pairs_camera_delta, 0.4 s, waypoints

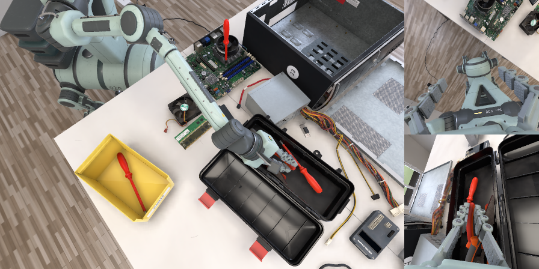R 245 85 665, 76 35 55, -61 67 42, 13. L -143 -562 710, 5 38 92, -9 92 -37, 116. Camera 764, -5 -38 -92

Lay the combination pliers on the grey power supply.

R: position x=+27 y=-18 z=-4 rotation rx=+8.9 ry=+7.8 rz=-3.7 grip=-13 | L: position x=+0 y=+0 z=+0
